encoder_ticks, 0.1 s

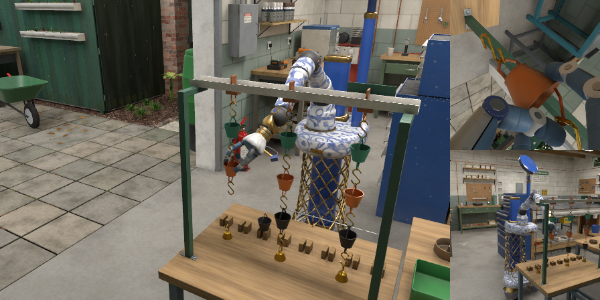R joints 0 49 -1 77 106 -21 -91, 793 -100 363, 69 -37 -63, 57 -26 78, 49, tips 0 28 102, 31 14 149, -32 13 149. Torso joints 571. Base. Camera 1873 475 910, -81 -46 -37, -49 87 0
2047,2607,2031,2928,3252,1810,1018,49,0,28,102,31,14,149,-32,13,149,571,0,0,2048

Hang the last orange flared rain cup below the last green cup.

2046,2606,2028,2932,3248,1817,1026,34,0,28,102,16,10,145,-16,11,145,571,0,0,2048
